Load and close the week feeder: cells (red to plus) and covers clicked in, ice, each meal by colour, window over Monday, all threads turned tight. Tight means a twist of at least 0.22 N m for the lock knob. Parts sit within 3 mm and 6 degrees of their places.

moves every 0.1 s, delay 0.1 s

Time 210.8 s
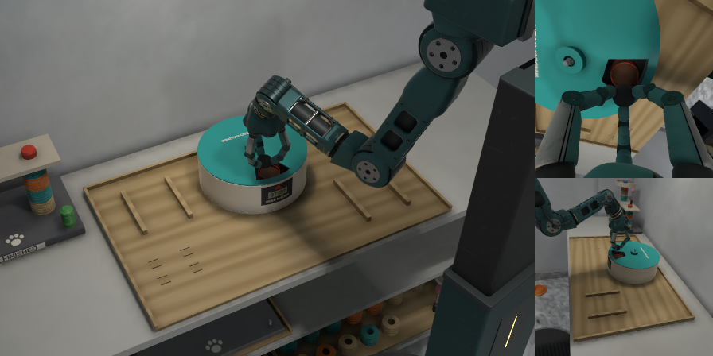C542 R493794601500600499539499408030t500477652i520511652m480511652e550751546

R485488545500489500500m518487490
R489491537500491501500m517487490
R493497523501494501500m517487490
R496501511t500513494i484491492m517488490
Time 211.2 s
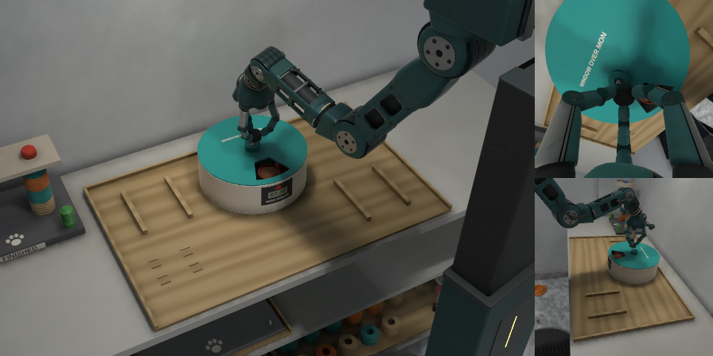C542 R488791617500600499550499413028t500478652i519511652m481511652e544745556

R498503503t500512495i486492493m515489492
R500503500t500509496i489493495m512490494
R500503499m512490494
Rm512490494
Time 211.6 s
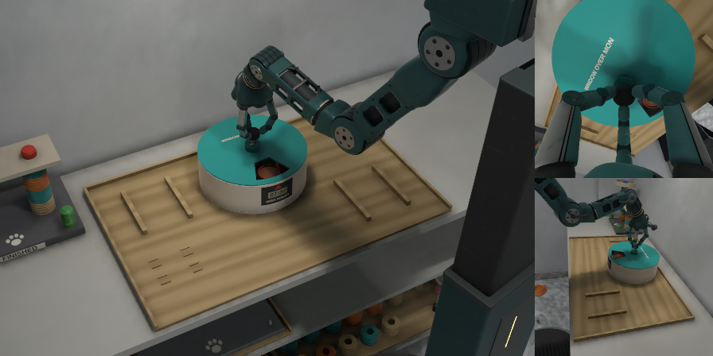C542 R487792618500600500551500414029t500478652i520511652m481511652e543744558

Rm512490494
Rm512490494
Rm512490493
R500500500500499500500m512490493
Rm512490493
Rm512490494
